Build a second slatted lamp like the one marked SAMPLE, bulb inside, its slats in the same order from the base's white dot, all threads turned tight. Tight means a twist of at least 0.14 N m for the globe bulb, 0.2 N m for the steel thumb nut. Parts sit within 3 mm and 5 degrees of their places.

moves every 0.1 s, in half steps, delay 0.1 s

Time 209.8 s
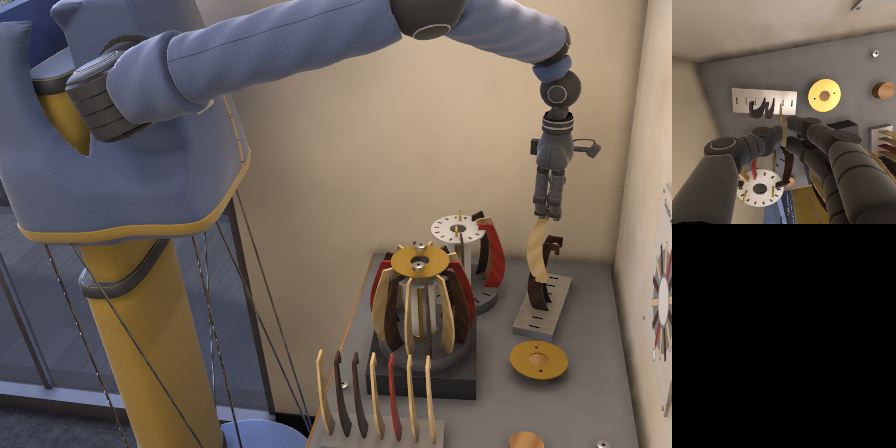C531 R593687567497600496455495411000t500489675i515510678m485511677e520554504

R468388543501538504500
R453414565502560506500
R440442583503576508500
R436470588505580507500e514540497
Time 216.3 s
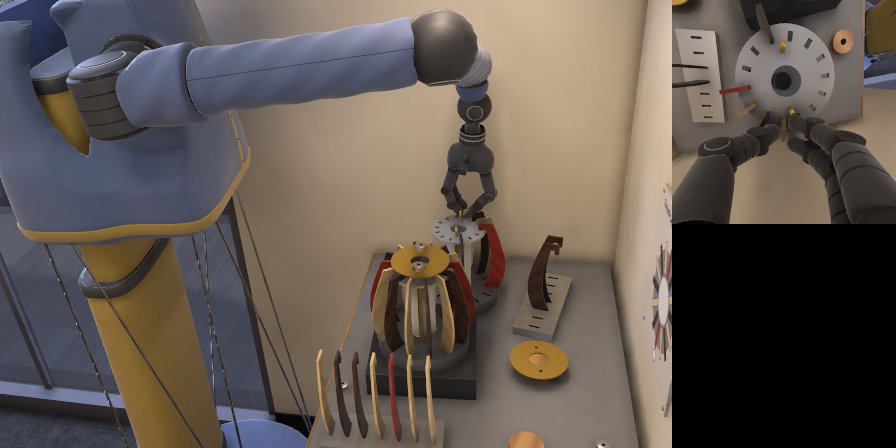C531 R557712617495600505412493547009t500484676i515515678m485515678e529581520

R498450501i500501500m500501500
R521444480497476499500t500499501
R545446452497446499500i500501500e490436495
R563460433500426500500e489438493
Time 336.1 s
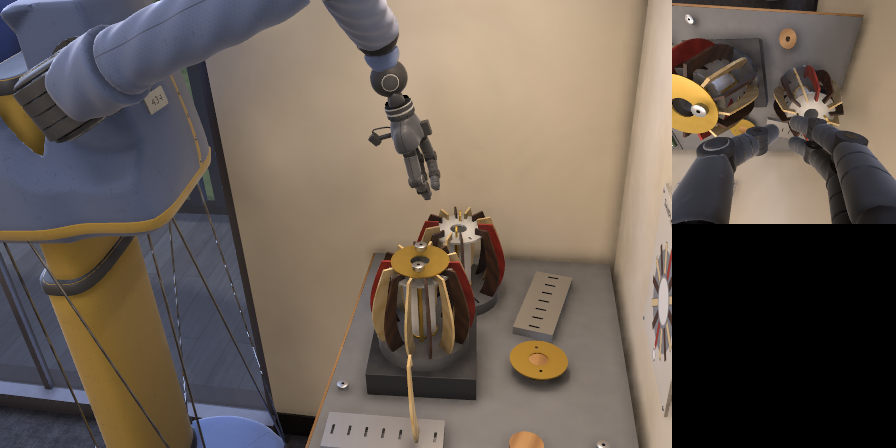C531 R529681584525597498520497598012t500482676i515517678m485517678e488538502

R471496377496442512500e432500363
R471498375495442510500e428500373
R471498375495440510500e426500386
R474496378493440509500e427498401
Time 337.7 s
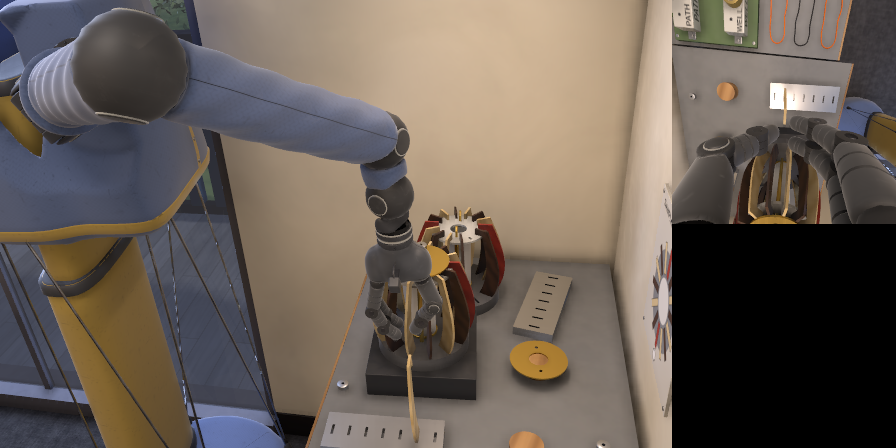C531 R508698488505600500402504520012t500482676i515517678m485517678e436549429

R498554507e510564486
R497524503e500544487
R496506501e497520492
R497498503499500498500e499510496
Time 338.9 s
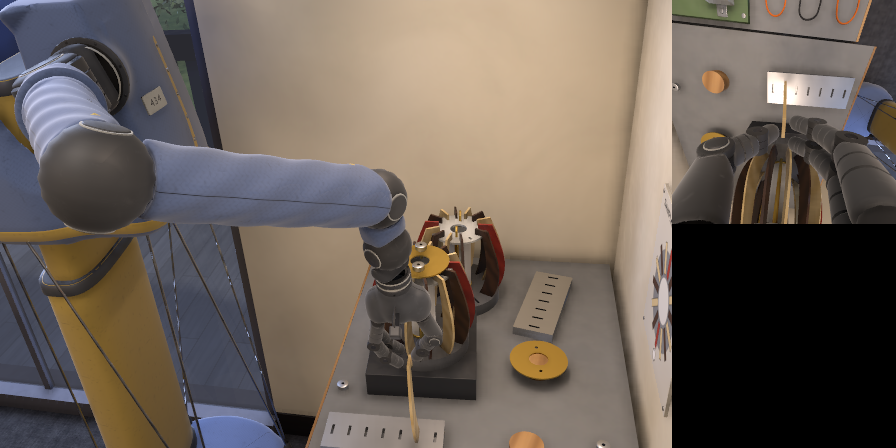C531 R508711487509598519402505520012t500482676i515517678m485517678e423574416

R499522498518498496500e459554479
R500524500508500497500e487530494
R499516504
hold
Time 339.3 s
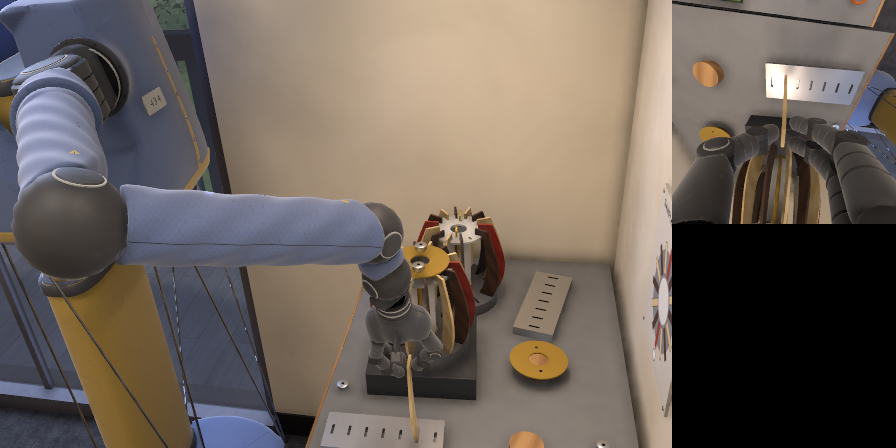C531 R508716486511595529402505519012t500482676i515517678m485517678e415585411

hold
hold
Rt500502500i500497500m500497500
Rt500504500i500495500m500496500
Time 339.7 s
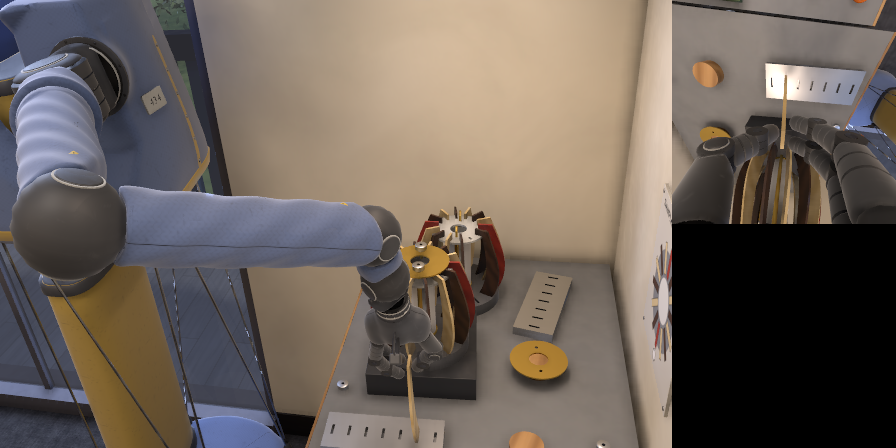C531 R508717486512595529402506520012t500482676i515516678m485517678e414585411

Ri500495500m500496500
Rt500504500i500495500m500495500
Rt500504500i500495500m500495500
Rt500499500i500499500m500495500
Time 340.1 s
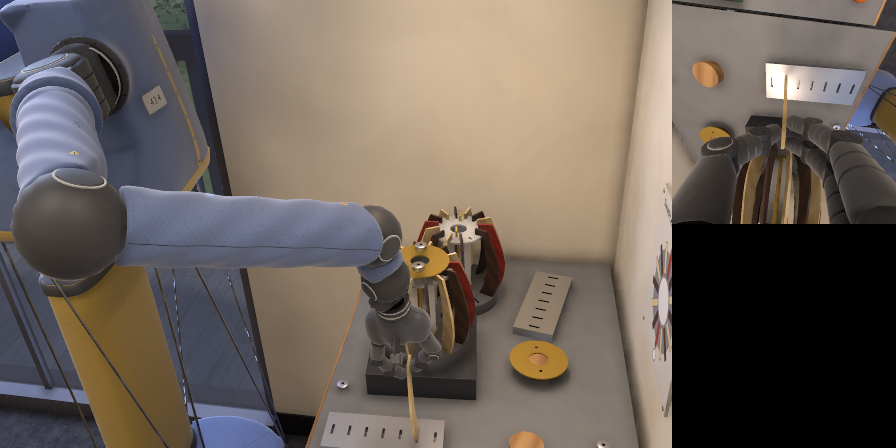C531 R508717487511595529402506520003t500486676i515512678m485512678e415585411

Rt500504499i500496499m500497499
Rt500515493i500488494m500490495
Rt500526486i500480490m500482491
Rt500529483i500477488m500479489
R499494503t500528484m500479489
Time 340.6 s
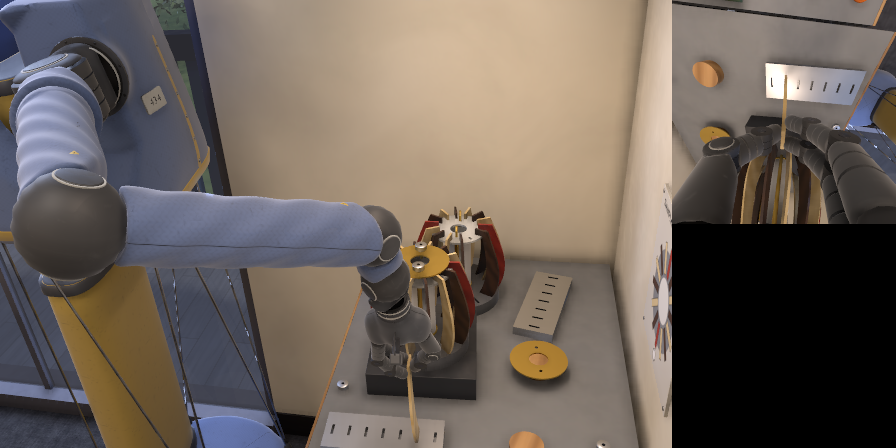C531 R508717487511595530402506520000t500488676i515509678m485509678e415585411

R496480501
R494466500
R494462502
R497466503
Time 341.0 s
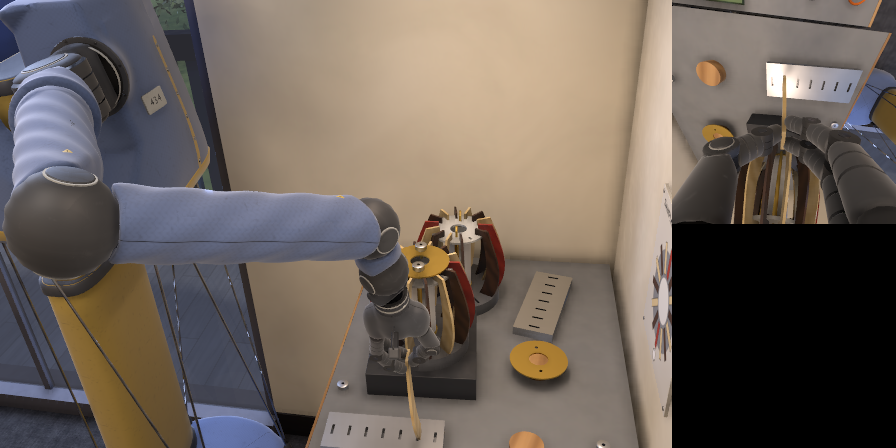C531 R507713486512595530402506520000t500488675i515509678m485509677e413584410

R499478503
hold
hold
R498472501
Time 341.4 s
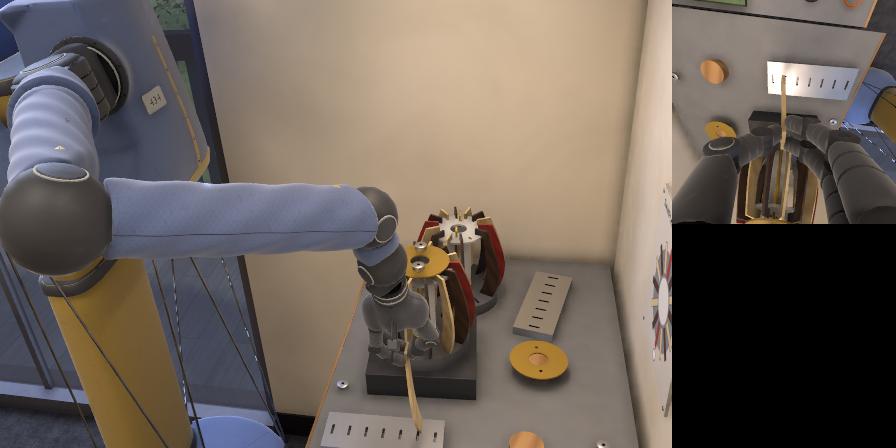C531 R507709486512595529402506520000t500488675i515509678m485509677e412583410

R496444501
R495410504e477468495
R498386505e478458497
R499372504e478456499
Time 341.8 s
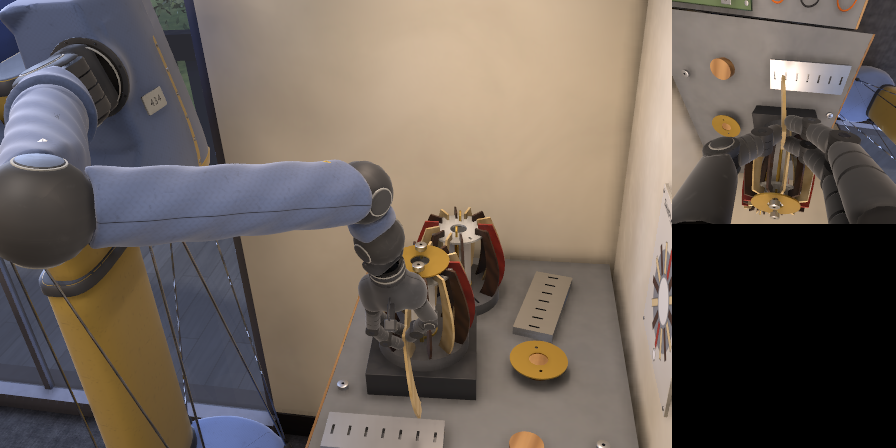C531 R507696486512595530402506520000t500488675i515509678m485509677e408579409

R499366504e478458499
R498366505e484458503
R500364506e487454505
R503366514501498502500e500452511
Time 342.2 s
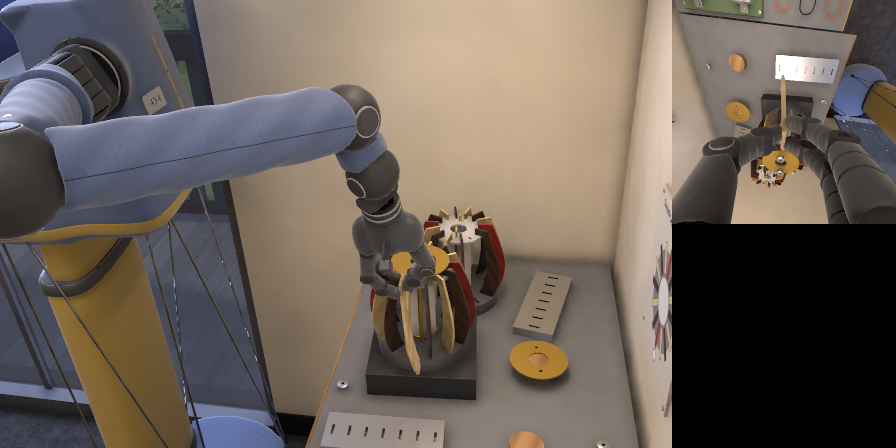C531 R507668486512595529402507520000t500488675i515509678m485509677e403570409

R511372526501494504500e516450516
R527390554499490504500e550444529
R544414582499484504500e581440544
R558446605499480504500e605444558
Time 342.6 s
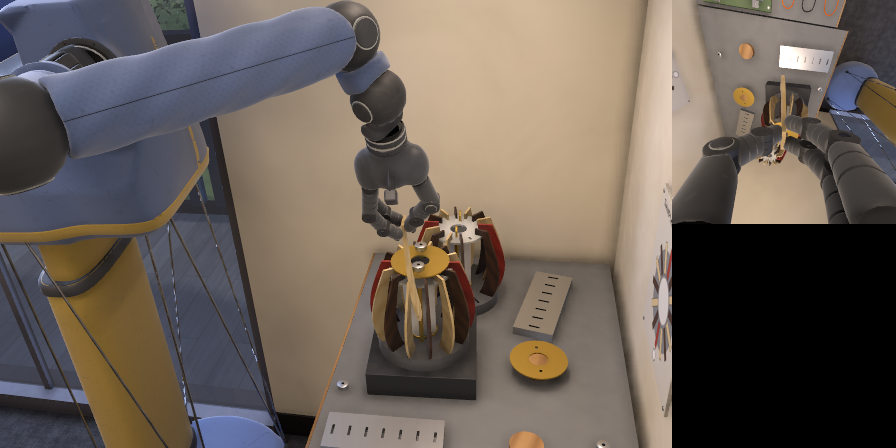C531 R511643494510595530401505515000t500488675i515509678m485509677e406558412

R564474615499478504500e614456566
R563492618499478504500e614468570
R562494616501478504500e611474575
R560494617501478504500e609478580
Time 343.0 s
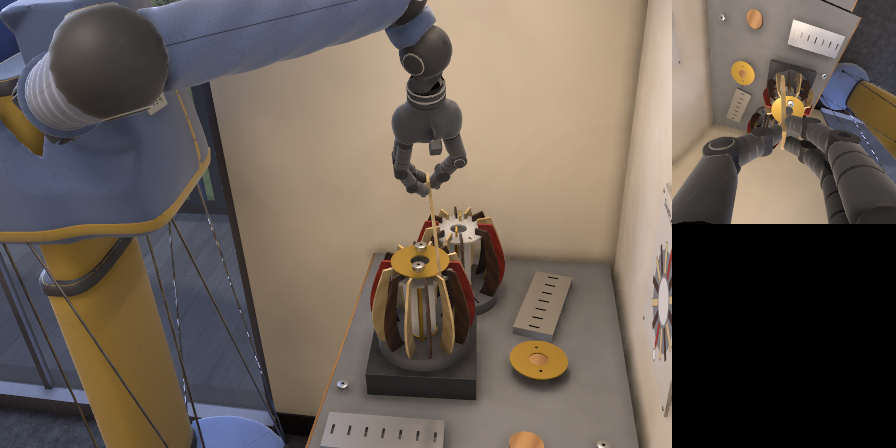C531 R525639518501595530400501498000t500488675i515509678m485509677e431547427

R560496617501478502500e608482589
R563498618501478502500e604484597
R564498620501480502500e601488604
R563496618499480503500e594490609
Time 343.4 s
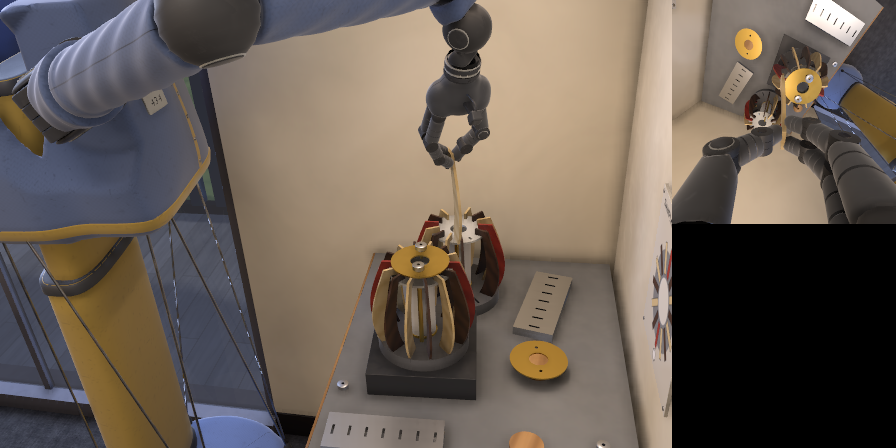C531 R539639542492595530402498482000t500488675i515509678m485509677e454542447

R562500616499478503500e590492617
R560510615501478502500e585498621
R558526611500480500500
R548558593498484501500
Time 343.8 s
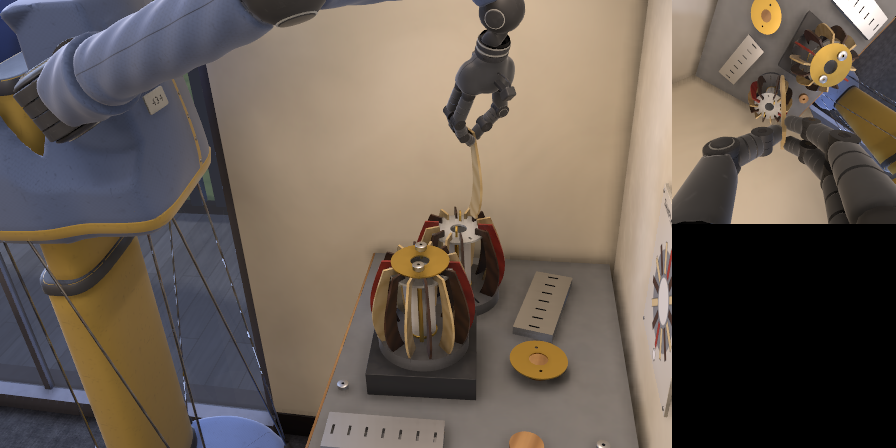C531 R552640567485595528406495466000t500488675i515509678m485509677e474539473

R534590573498488501500
R517614543
R503624520501498497500
R494618508
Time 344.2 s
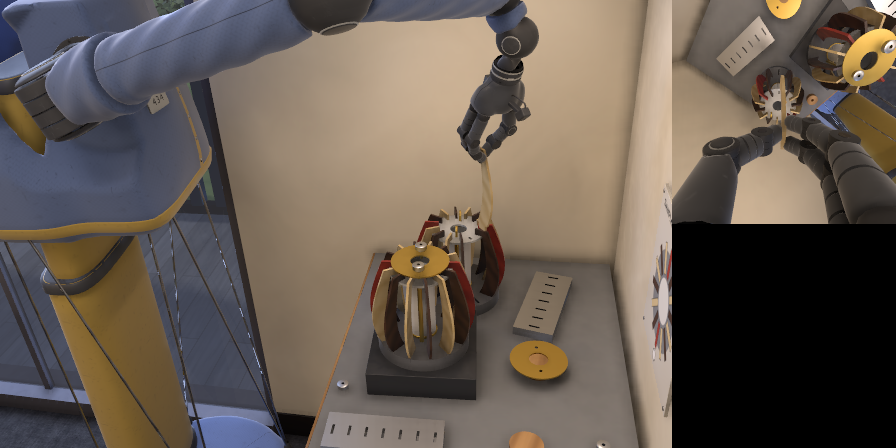C531 R559661580481595526409493459000t500488675i515509678m485509677e488548491

R492604507e519566500
R493588509
R492576513
R492570513
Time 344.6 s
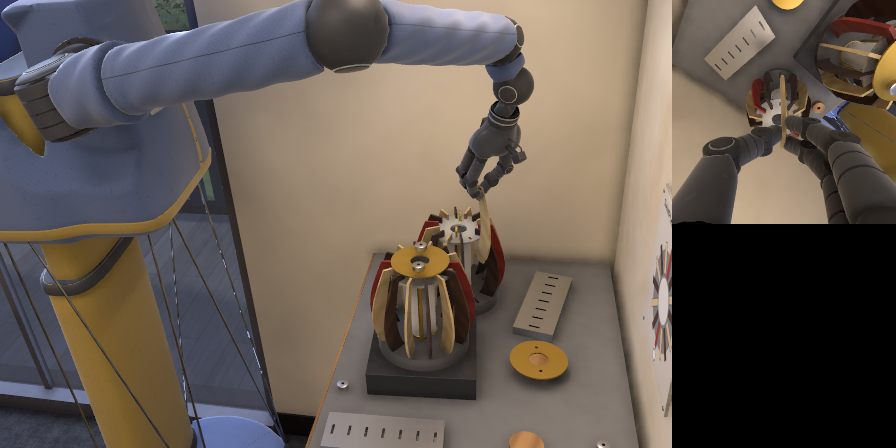C531 R558683582482595526409494458000t500488675i515509678m485509677e492562492

R494570513
R493568511
R492564513
R492556513
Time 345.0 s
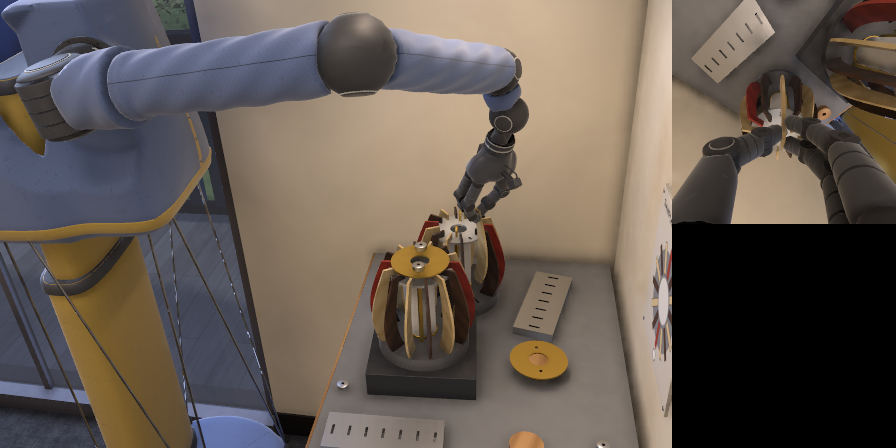C531 R557698584482595526409494458000t500488675i515509678m485509677e495572493

R495546510
R496538506
R497532503
R497518503
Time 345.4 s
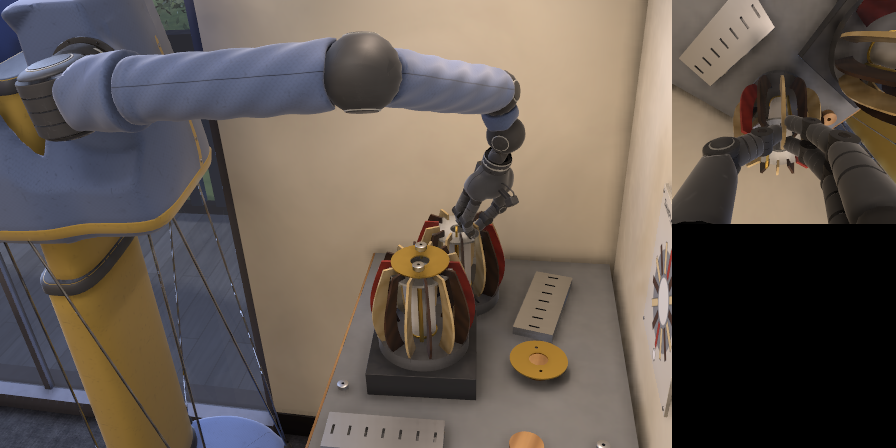C531 R556708586482595526409494459000t500488675i515509678m485509677e496579495

hold
R499498503
Re503498508
hold
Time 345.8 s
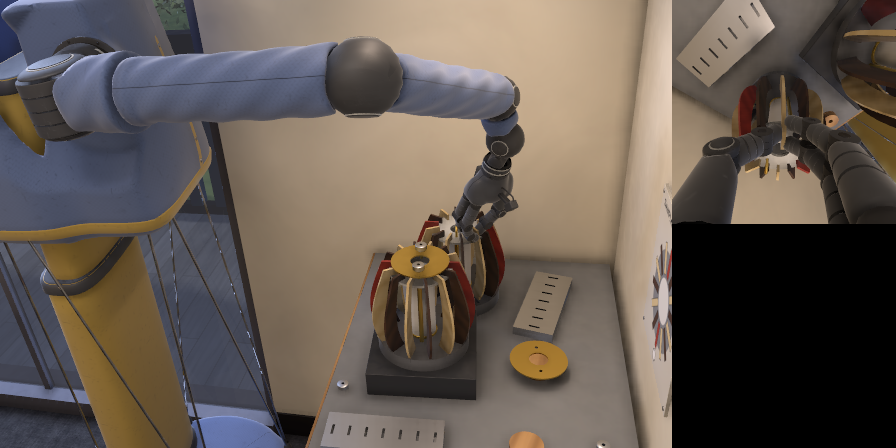C531 R556710586482595526409495459000t500488675i515509678m485509677e497581495

hold
hold
R496500501
R494504502
R495508504
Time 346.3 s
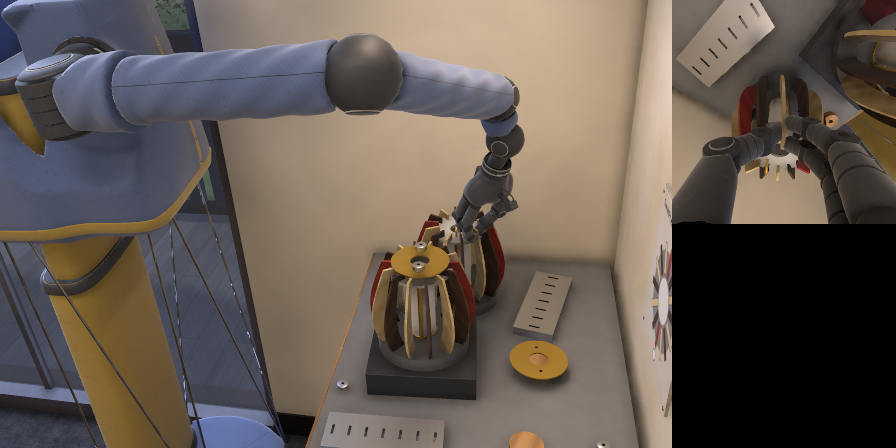C531 R556711586482595526409495459000t500488675i515509678m485509677e497580495

R497508503
R499508503
hold
R499500504
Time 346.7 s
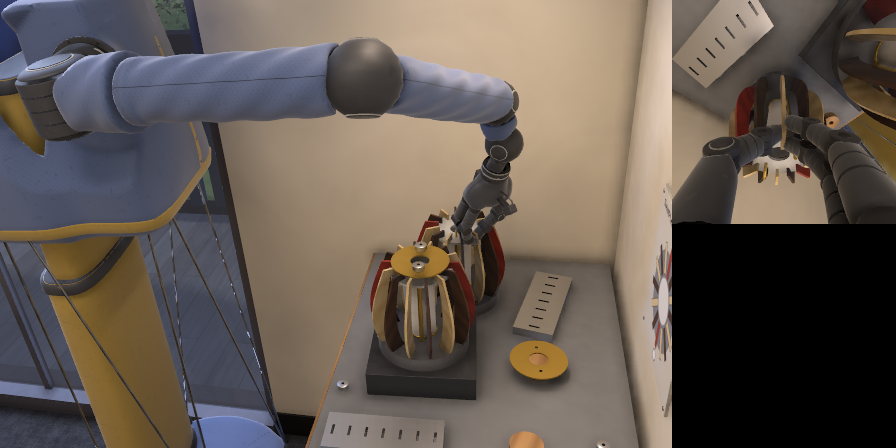C531 R556713586482595526409494459000t500488675i515509678m485509677e497582496

R499500504
R499502503
hold
hold
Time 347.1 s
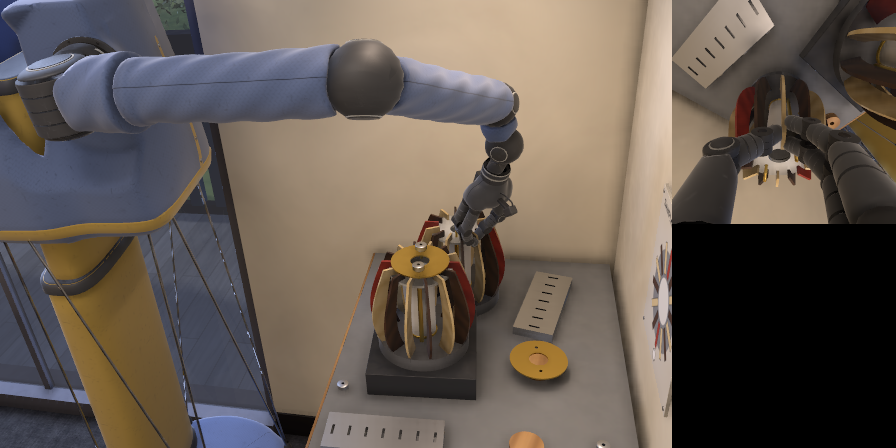C531 R556714586482595526409494459000t500488675i515509678m485509677e497583496

hold
Rt500517492i500486494m500487494
Rt500503499i500497499m500498499
Rt500499500i500501500m500501500
Rt500498500i500502500m500502500
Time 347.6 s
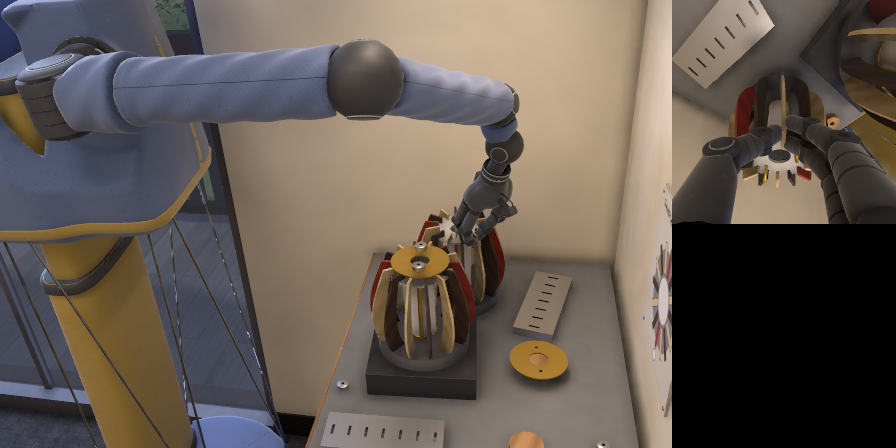C531 R556714586482595526409494459001t500487676i515510678m485511678e497583496

Rt500497500i500503500m500503500
hold
hold
Rt500500499
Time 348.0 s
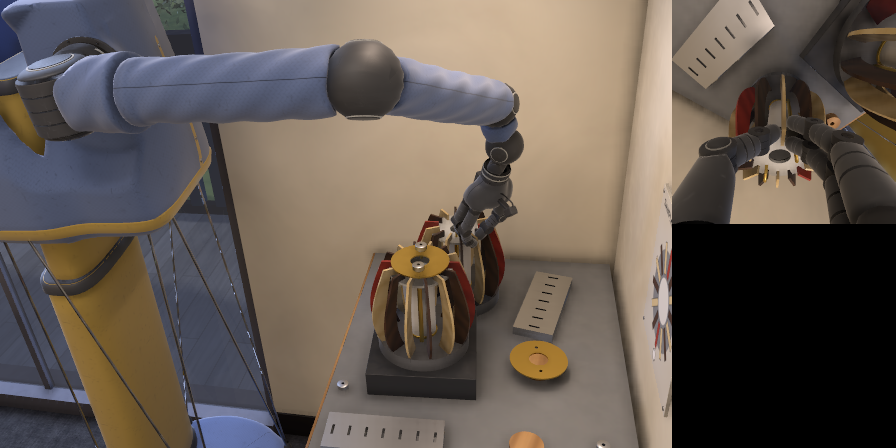C531 R556714586482595526409495459006t500484676i515513678m485513678e497583496

Rm500501500
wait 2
R499496503m500502500
R499492503
R497484503i500501499
R497474503t500499501i500503500m500501500
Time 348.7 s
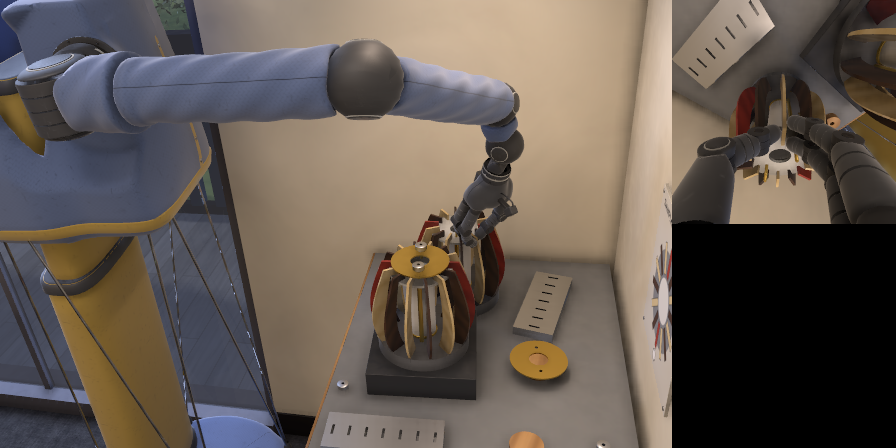C531 R556713586482595526409495459007t500485675i515514678m485514677e497582496

R497462503t500498501m500501500
R497456503
R496454501
R498460501t500499501m500501501
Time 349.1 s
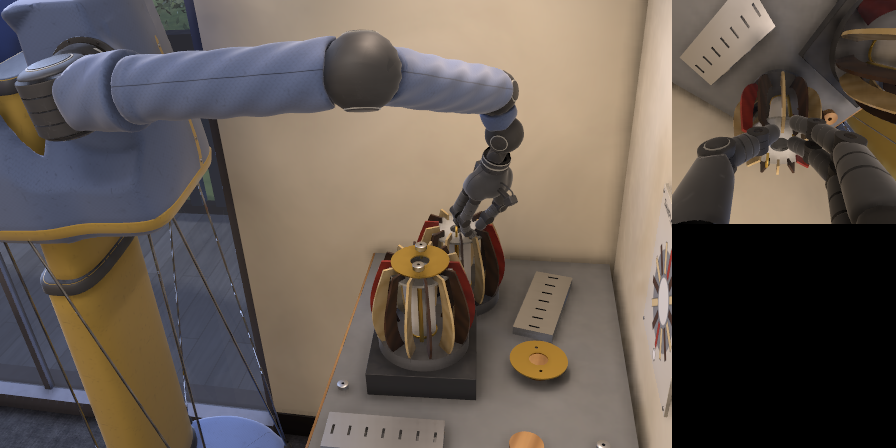C531 R556706586483595526409495459010t500483676i515516678m485516677e496578495

R499476503
hold
hold
hold
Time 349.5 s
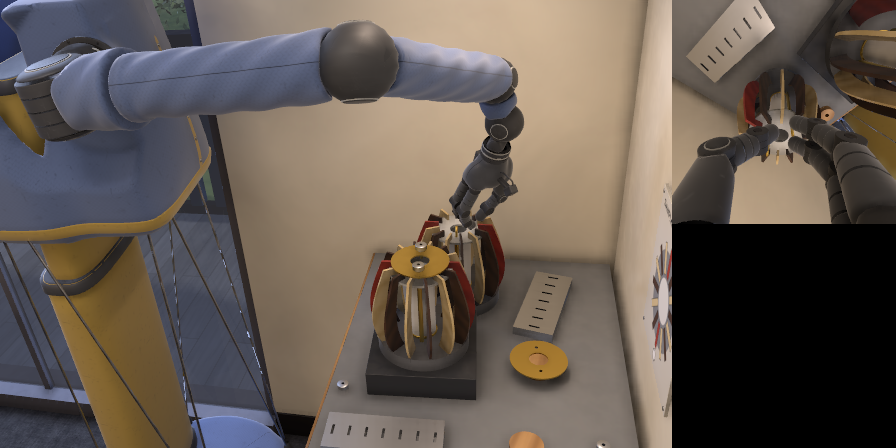C531 R556701586483595526409495459012t500482677i515516678m485517678e495575494

Rt500498501i500502501m500502501
Rt500483506i500517505m500516505
Rt500460507i500542506m500538505
Rt500441502i500555502m500556502
